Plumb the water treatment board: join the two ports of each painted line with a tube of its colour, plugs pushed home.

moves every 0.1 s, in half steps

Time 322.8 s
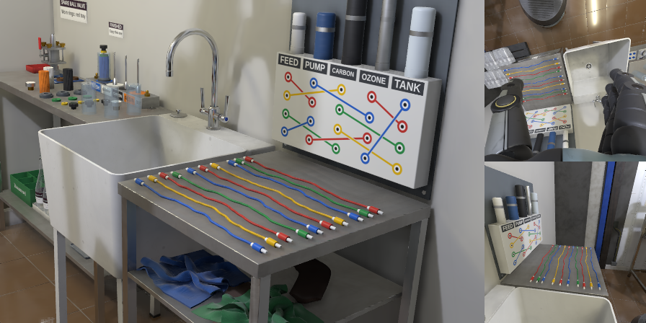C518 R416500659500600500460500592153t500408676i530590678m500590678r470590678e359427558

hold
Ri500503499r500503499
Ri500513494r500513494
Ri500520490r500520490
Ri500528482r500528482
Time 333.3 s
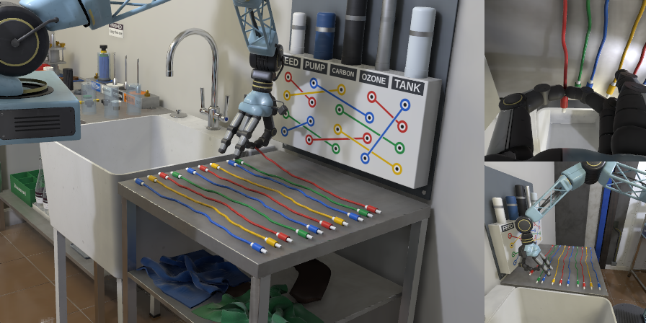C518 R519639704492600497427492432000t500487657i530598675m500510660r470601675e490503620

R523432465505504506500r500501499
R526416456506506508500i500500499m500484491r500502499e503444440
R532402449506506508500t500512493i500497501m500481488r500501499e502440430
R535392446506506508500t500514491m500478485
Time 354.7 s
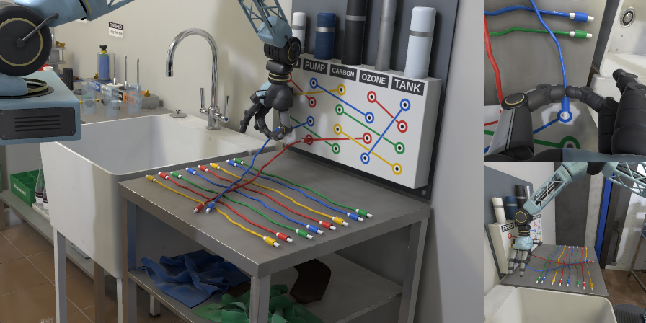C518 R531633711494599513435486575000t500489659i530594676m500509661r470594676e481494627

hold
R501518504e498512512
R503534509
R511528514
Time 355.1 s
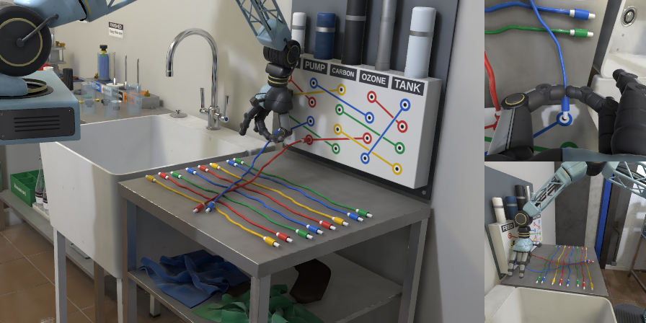C518 R531636712494599513435486575000t500489659i530594676m500509661r470594676e481497629

R519510514
R516502511
R510504509
R508504509
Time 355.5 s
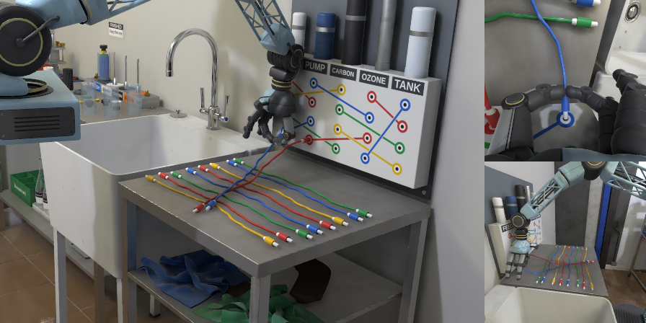C518 R534638714495599514435486575000t500489659i530594676m500509661r470594676e482501631

R507500506
R503482503
R498462499
R500464500
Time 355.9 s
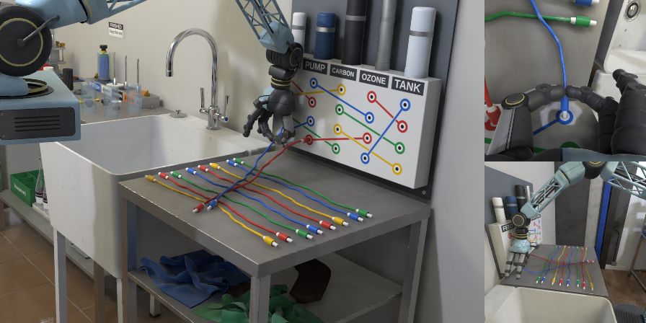C518 R534636714495599514435486575000t500488659i530594676m500509662r470594676e481499630

Rt500523482m500466471
Rm500466471
hold
R507490504502500499500
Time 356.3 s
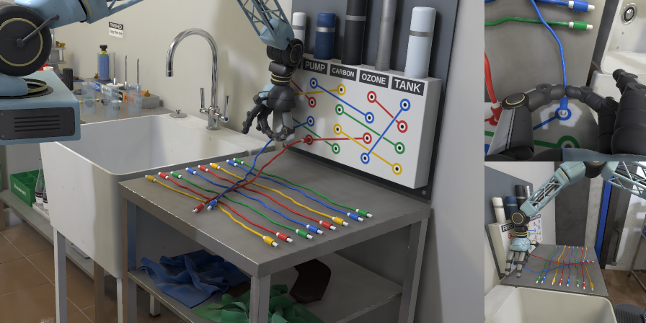C518 R533634714494599513435486575000t500489660i530594676m500509662r470594676e481498630

R499496498
R492500491
R492504493
R498506499
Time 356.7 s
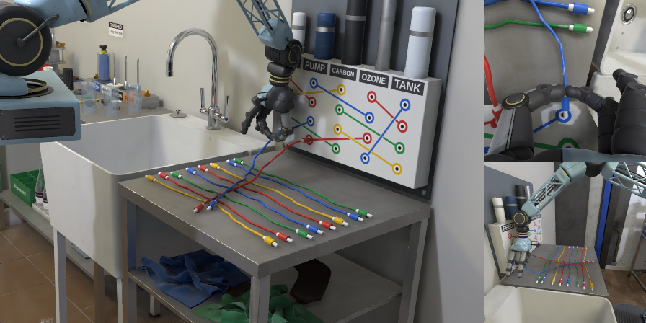C518 R532634713494599514435486575000t500489660i530594676m500509662r470594676e481497629

R503508503t500523482m500465471
R507508504
R507506506
R507502506
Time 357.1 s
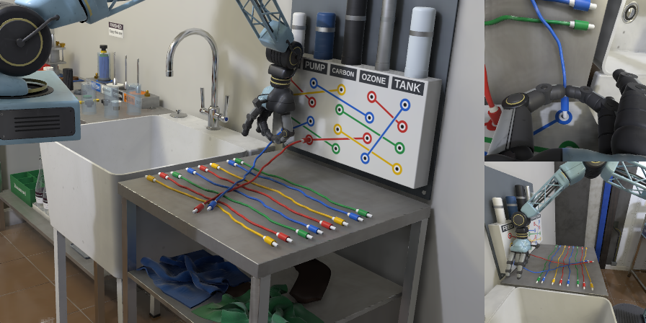C518 R533636714495599514435486575000t500489660i530594676m500509662r470594676e482499630

R504484501
R502468499
R502470499
Rt500524481m500465470
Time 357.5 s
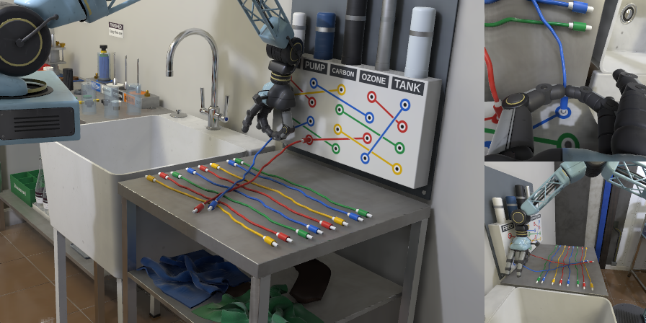C518 R533633714494599514435486575000t500488660i530594676m500508662r470594676e481497629

hold
hold
R505484504500500500500
R505478506
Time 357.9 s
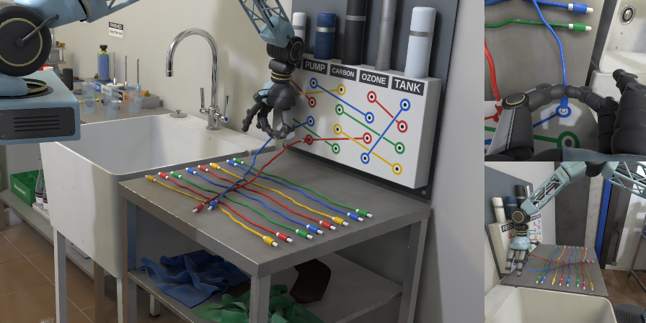C518 R533632714493599513435486575000t500488660i530594676m500508662r470594676e481497629

R509480511506496493500
R511488514510492488500
R516490515513490485500
R520490518515490486500
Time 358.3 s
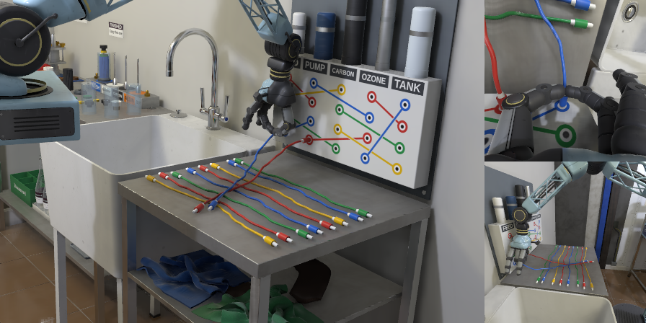C518 R534630714498598517431486571000t500488660i530594676m500508662r470594676e481494627

R521488521512492489500
R518490522
R518492522
R518494524
R518498524
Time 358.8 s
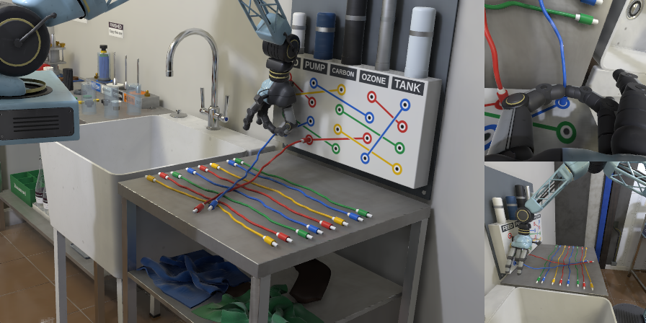C518 R535630714501598521429486569000t500488660i530594676m500508662r470594676e481492626

hold
R513500519502500499500
R510500515499502502500
R507502512497504503500
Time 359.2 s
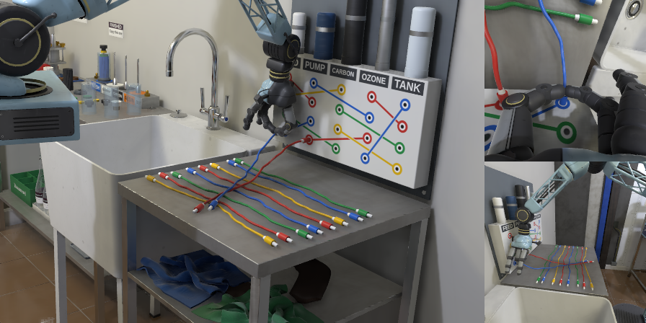C518 R535630714500598520429486569000t500488660i530594676m500508662r470594676e481493626

R505502510494506505500
R503502509
R503502509500502500500
hold
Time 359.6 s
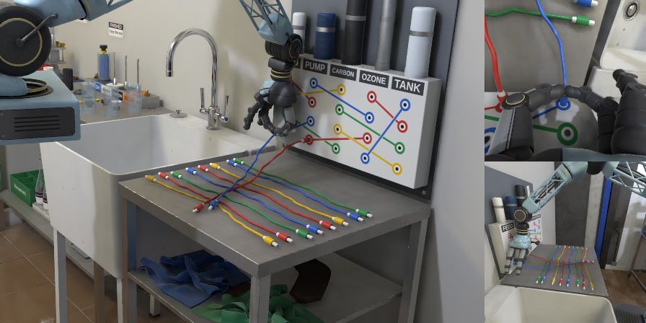C518 R535630714498598517432486572000t500488660i530594676m500508662r470594676e481494628

hold
R502498507500502500500
R502494507
R505492512506494495500
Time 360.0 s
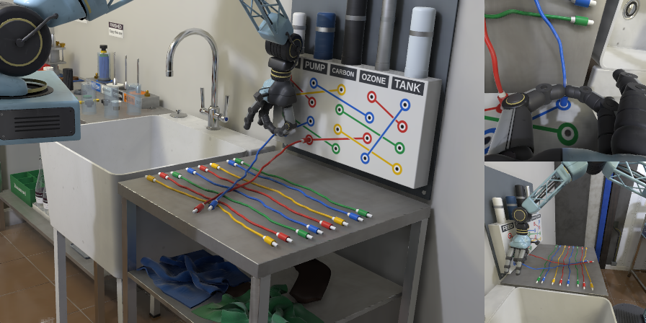C518 R535630714498599517433486573000t500488660i530594676m500508662r470594676e481494628

R510492515512488489500t500525481
R517492520512490489500
R522494525
R522492525
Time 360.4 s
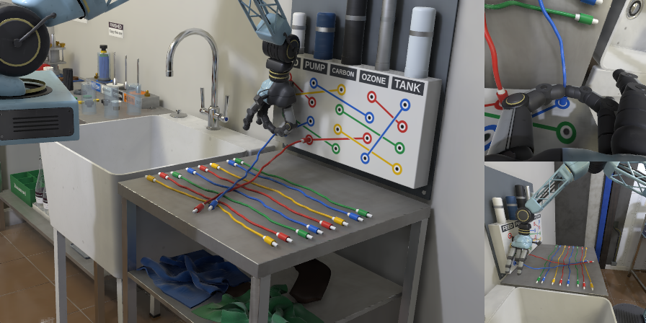C518 R535630714501598521429486569000t500488660i530594676m500508662r470594676e481493626

R521490527
R521488529
R518490530
R519496528
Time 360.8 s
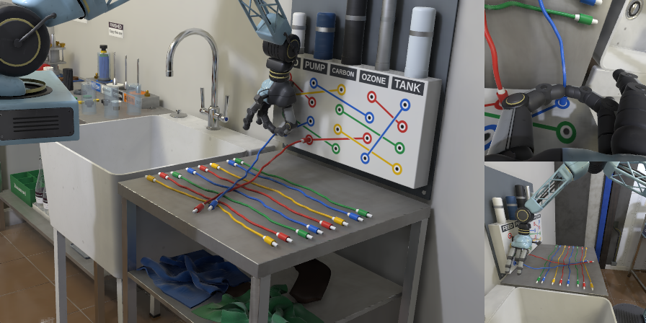C518 R535630714501598521429486569000t500488660i530594676m500508662r470594676e481493626

R521504527
R524504526
R524502524
R524496524
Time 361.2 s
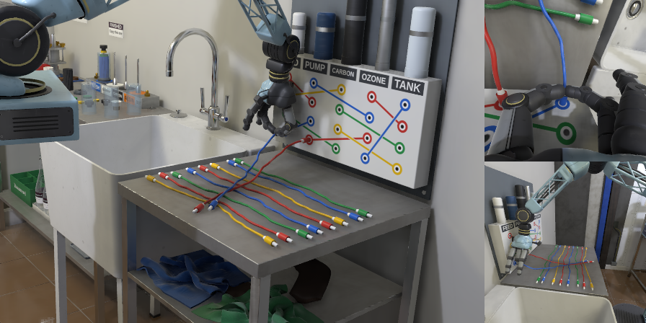C518 R535630714501598521428486568000t500488660i530594676m500508662r470594676e482493626

R522492523
R517494520501500498500
R510498515500502500500
R507500512497504503500
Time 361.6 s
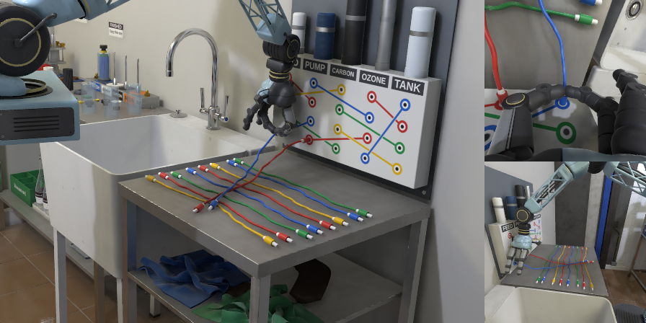C518 R535630714501598520429486569000t500488660i530594676m500508662r470594676e481492626

R505500510494506505500
R503500509497506503500
R504500507500502500500
hold
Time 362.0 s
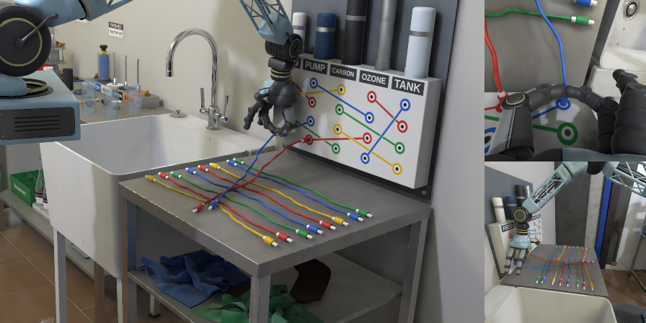C518 R535630714498598517432486572000t500488660i530594676m500508662r470594676e481494627

R504500507
Rt500524481m500466471
Rt500517486i500508497m500475479r500508496
Rt500503494i500517491m500494492r500517491
R504500507t500492499i500522487m500509498r500525484
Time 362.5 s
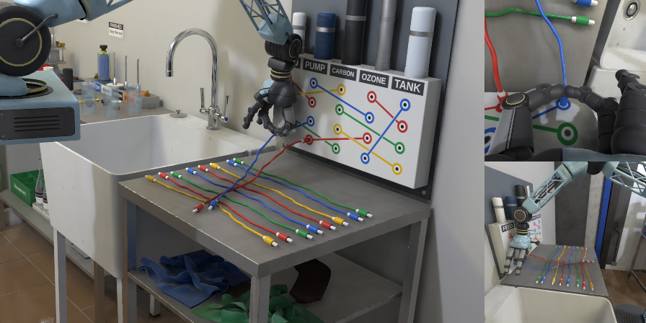C518 R535630714498598517432486572000t500488660i530602673m500508661r470601673e481494627

Rt500491499i500520486m500511499r500517489
Rt500491499i500515489m500512501r500513490
Rt500496499i500509493m500511502r500507494
Ri500505496m500503501r500506495
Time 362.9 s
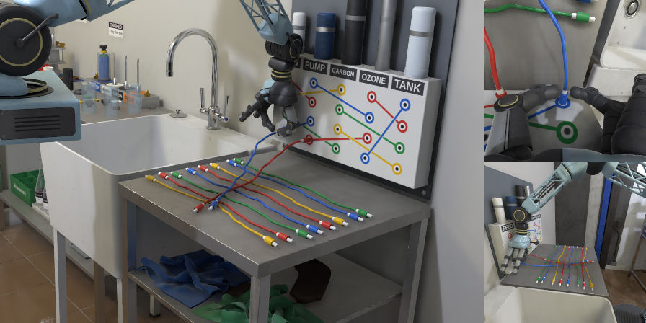C518 R536630715499598518432486572017t500479658i530623658m500519660r470621660e481494628

Rm500499500
R497500497r500502499
R493500494
R487494488
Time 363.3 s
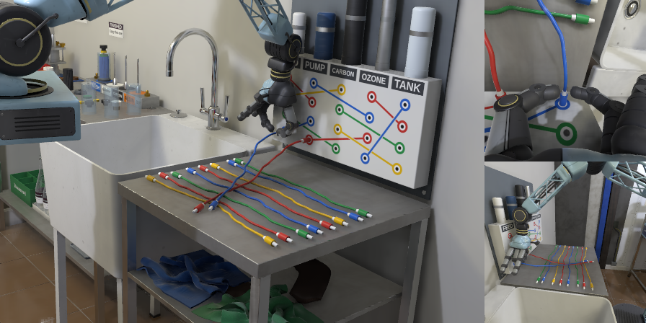C518 R535630715499598518432486572016t500479658i530625657m500519660r470625657e481494627

R479486481
R465468471
R448452457
R426450438496500501500
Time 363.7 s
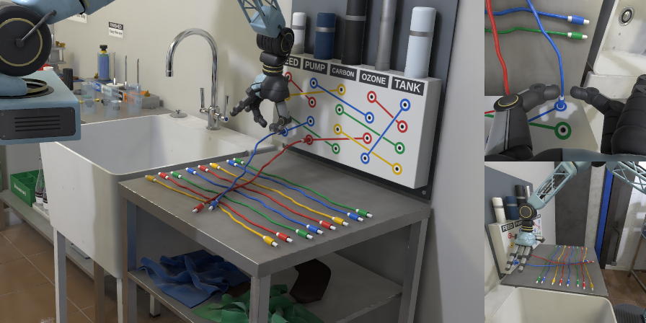C518 R527624709499598518432486572016t500479658i530625657m500519660r470624657e477483623

R412464424492502500500e440412478
R414482412490518499500
R420496403489538501500
R442506401493558504500
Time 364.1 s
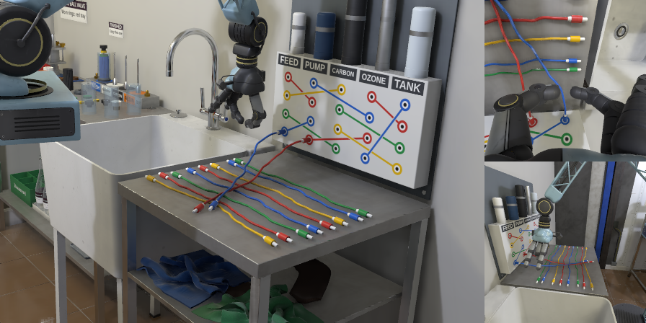C518 R509619690502599513443491582016t500479658i530625657m500519660r470624657e463465619

R462510405494572505500
R474514411495576503500
R479514417495576503500
R484514422497578503500
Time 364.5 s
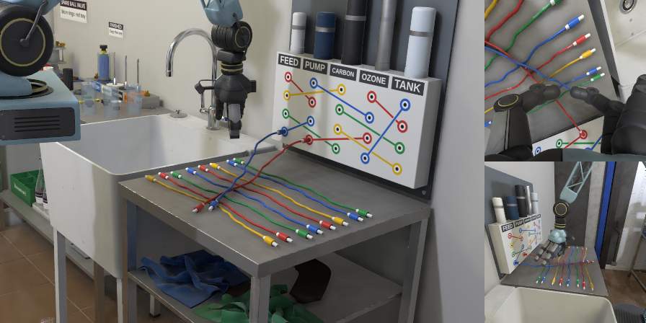C518 R502622670506600508496492600016t500479658i530625657m500519660r470624657e453457619

R487516423498578501500
R489514426499576502500
R489514426499574502500
R491516424499576502500
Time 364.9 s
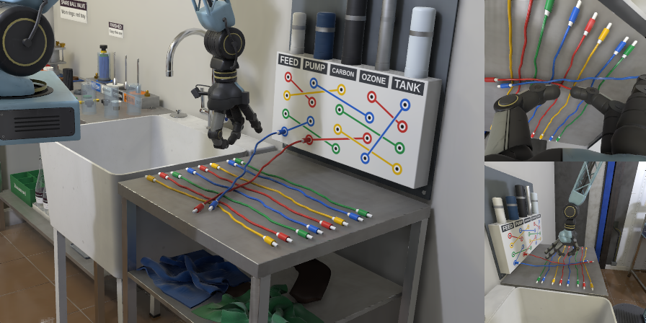C518 R499625653508600505552492585016t500479658i530625657m500519660r470624657e448455621

R491516426499576502500
R490516428499574502500
R491516426500576500500e491502516
R489516424500576500500
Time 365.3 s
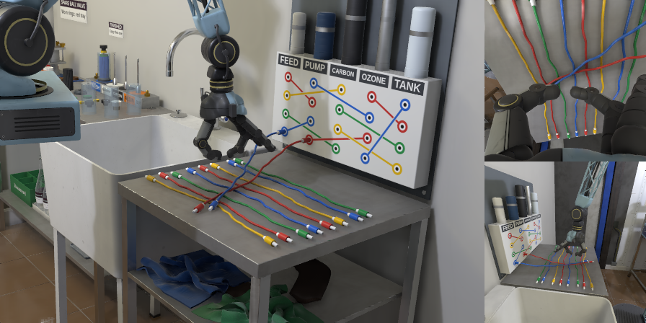C518 R497629637508600501591493541016t500479658i530625657m500519660r470624657e446455622

R489514426500574500500
R491514426499574502500
R491514431500570500500
R490512443500560500500
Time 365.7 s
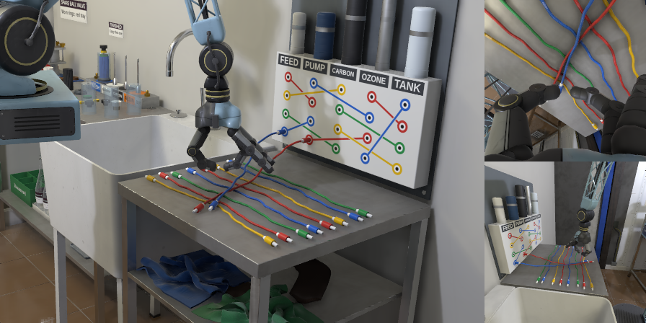C518 R495632621507600497599493485016t500479658i530625657m500519660r470624657e448455622

R493510454500548500500
R495506474500526500500
hold
hold
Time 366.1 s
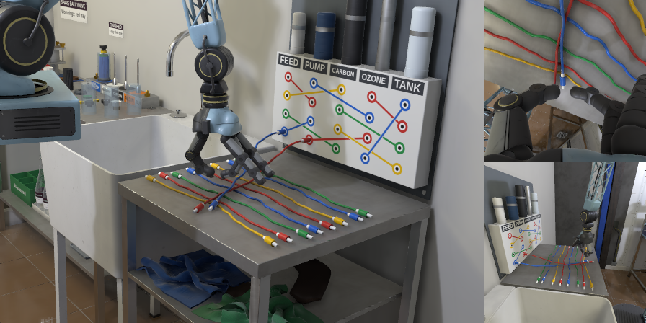C518 R494634615506600496593493463016t500479658i530625657m500519660r470624657e450456620

R500500500
R502504501
R502520501503494505500
R500540500506488508500
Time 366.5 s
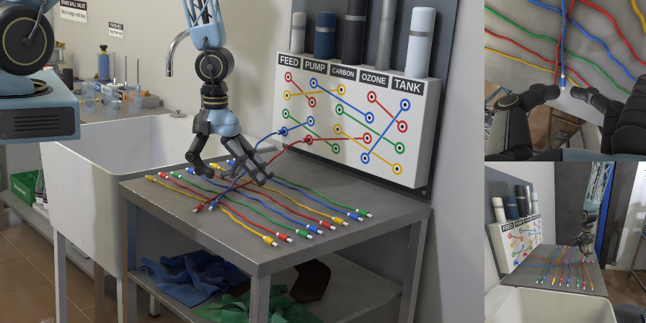C518 R494635615505600497594494465016t500479658i530625657m500519660r470624657e453457620

R502554499507486511500
R502556499507486511500
R500550500504490507500
R500540500
